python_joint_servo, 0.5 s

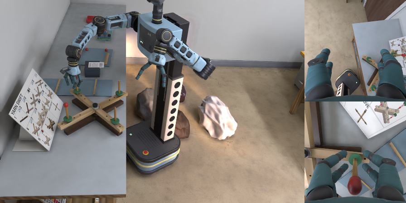R joints 94 5 -108 47 -77 73 -68, 619 -48 162, 11 4 -99, 33 -94 0, 35, tips 19 -26 131, 19 26 131, -19 25 131, -19 -25 131. L joints 136 91 -94 114 -97 110 -23, 402 471 435, 42 24 -88, 73 -67 16, 112, tips 19 66 131, 19 -66 131, -19 -66 131, -19 66 131. Torso joints 752. Base. Camera 1077 1394 1196, -47 -63 -61, -83 55 7
right.servo_j([1.639, 0.083, -1.891, 0.825, -1.351, 1.274, -1.188])
right.gripper.move(0.035)
right.move_thumb(0.019, -0.026, 0.131)
right.move_index(0.019, 0.026, 0.131)
right.move_middle(-0.019, 0.025, 0.131)
right.move_ring(-0.019, -0.025, 0.131)
left.servo_j([2.370, 1.580, -1.644, 1.987, -1.695, 1.921, -0.406])
left.gripper.move(0.112)
left.move_thumb(0.019, 0.066, 0.131)
left.move_index(0.019, -0.066, 0.131)
left.move_middle(-0.019, -0.066, 0.131)
left.move_ring(-0.019, 0.066, 0.131)
torso.move(0.752)
base.move(0.000, 0.000, 0.000)

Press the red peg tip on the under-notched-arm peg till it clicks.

right.servo_j([1.771, 0.097, -1.839, 0.840, -1.312, 1.413, -1.162])
right.gripper.move(0.040)
right.move_thumb(0.019, -0.028, 0.131)
right.move_index(0.019, 0.029, 0.131)
right.move_middle(-0.019, 0.028, 0.131)
right.move_ring(-0.019, -0.028, 0.131)
left.servo_j([2.370, 1.581, -1.644, 1.988, -1.695, 1.921, -0.406])
